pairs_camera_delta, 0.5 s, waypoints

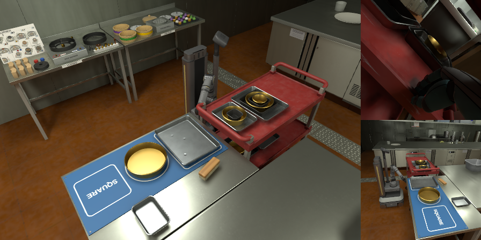R 245 119 2043, 11 80 59, 60 42 -68, 6, tips 13 33 104, 19 51 105, 4 51 105. Base. Camera 1990, -5 -75 -66

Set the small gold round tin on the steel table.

position x=-1 y=-12 z=+14 rotation rx=+0.0 ry=+0.8 rz=+0.6 grip=-6 thumb thumb_x=+5 thumb_y=+32 thumb_z=-19 index index_x=-3 index_y=-24 index_z=-12 middle middle_x=+0 middle_y=-11 middle_z=-5 | base forward=+0 left=+0 turn_left=+0.0
